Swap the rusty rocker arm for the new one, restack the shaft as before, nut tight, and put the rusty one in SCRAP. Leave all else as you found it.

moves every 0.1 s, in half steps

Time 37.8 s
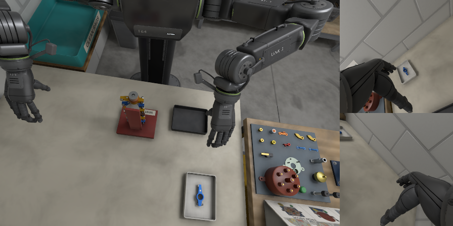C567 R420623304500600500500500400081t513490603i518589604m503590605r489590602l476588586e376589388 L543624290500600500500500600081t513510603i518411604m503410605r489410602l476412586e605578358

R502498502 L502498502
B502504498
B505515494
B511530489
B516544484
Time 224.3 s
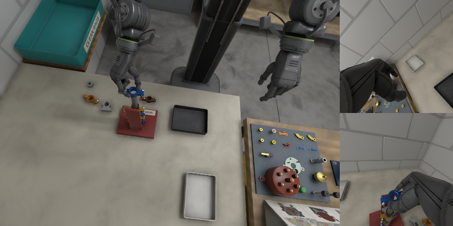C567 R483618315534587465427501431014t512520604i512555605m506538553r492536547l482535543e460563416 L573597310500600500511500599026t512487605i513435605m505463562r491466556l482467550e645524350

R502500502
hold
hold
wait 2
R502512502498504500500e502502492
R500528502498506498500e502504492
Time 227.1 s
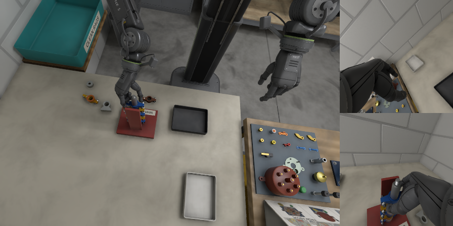C567 R483639315533587463425500434025t512513605i512565605m505536561r492534554l482533549e462570412 L573597310500600500511500599026t512487605i513435605m505463562r491466556l482467550e645524350

Rr500500502l500500501
hold
Rl501500501
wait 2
R496484510
R485470521
R465460539500502500500
R444464554500504500500i500501500
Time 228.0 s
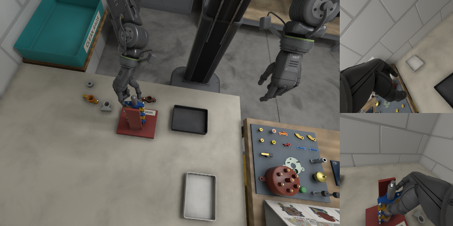C567 R481635317533587463425500434025t512513605i512565605m505536562r492534555l483533550e461568415 L573597310500600500511500599026t512487605i513435605m505463562r491466556l482467550e645524350

R419476569500512500500
R403496576500518500500t500499500
R399528574500522500500
R407560567500524500500
R424592555500524500500
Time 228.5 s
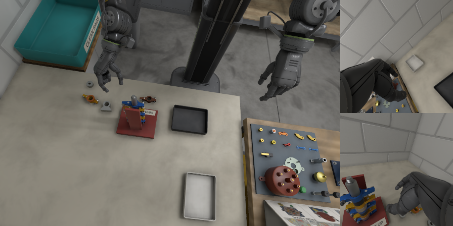C567 R462637330529587459418501443026t512512605i512566605m505536562r492534555l483533550e458563427 L573597310500600500511500599026t512487605i513435605m505463562r491466556l482467550e645524350

R438612546500524502500i500501500
R448624540500524502500e513552470
R453628536500524502500t500499500e517560465
R455626534500524502500
R461618533500522502500
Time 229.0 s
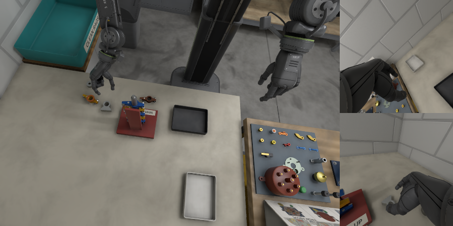C567 R451658337523587455411500455027t512512605i512567605m505536562r492534555l483533550e460572423 L573597310500600500511500599026t512487605i513435605m505463562r491466556l482467550e645524350

R469594527500518502500
R479568521500514502500e522558493
R487538514e516542501
R496520508e512528504
R500508504500502500500e506516500
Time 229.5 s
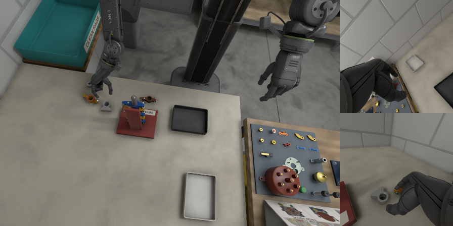C567 R445675342517587453406500465028t512511605i512567605m505536562r492534555l483533550e464582422 L573597310500600500511500599026t512487605i513435605m505463562r491466556l482467550e645524350

Re504510502
hold
hold
hold
hold
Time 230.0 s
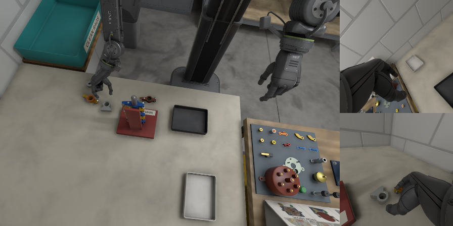C567 R445675342517587453406500465028t512511605i512567605m505536562r492534555l483533550e464583422 L573597310500600500511500599026t512487605i513435605m505463562r491466556l482467550e645524350

R507504484500494500500
R511510466500486500500
R514522456500484500500
R511530460500484500500
R509536474e533550477
